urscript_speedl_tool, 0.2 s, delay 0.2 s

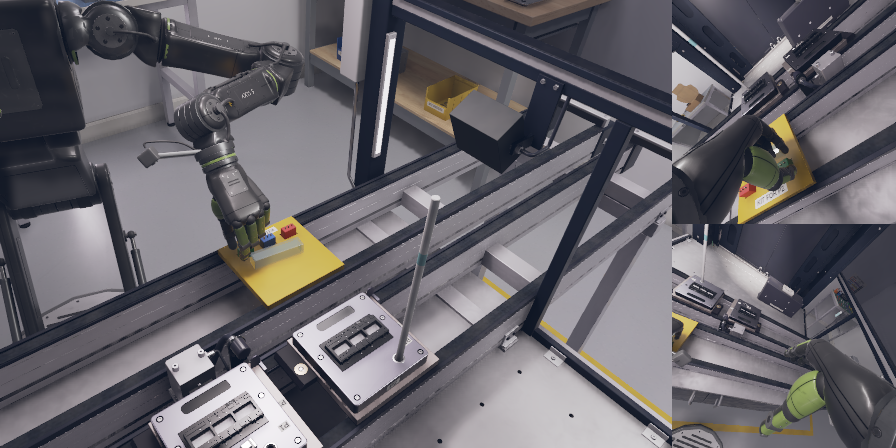R -406 328 604, 0 100 0, 39 0 -92, 96, tips 15 -12 123, 21 106 124, 4 106 125, -13 107 122, -28 104 102. L -129 632 653, 4 100 -4, -62 6 78, 9, tips 15 -30 125, 15 -64 126, 7 -43 74, -10 -40 66, -22 -39 59. Base. Camera 763, 4 66 75, 100 -6 0

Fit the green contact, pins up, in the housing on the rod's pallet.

speedl(in_tool([0.000, 0.000, 0.000, 0.00, 0.00, 0.00]), a=5) # right
rq_move(0) # right
set_thumb([0.000, 0.000, 0.000]) # right
set_index([0.000, 0.000, 0.000]) # right
set_middle([0.000, 0.000, 0.000]) # right
set_ring([0.000, 0.000, 0.000]) # right
set_little([0.000, 0.000, 0.000]) # right
speedl(in_tool([-0.034, 0.000, 0.002, 0.00, 0.00, 0.00]), a=5) # left
rq_move(246) # left
set_thumb([-0.004, -0.030, 0.000]) # left
set_index([0.001, 0.028, 0.000]) # left
set_middle([0.000, 0.000, 0.000]) # left
set_ring([0.000, 0.000, 0.000]) # left
set_little([0.000, 0.000, 0.000]) # left
set_base([0.000, 0.000, 0.00])
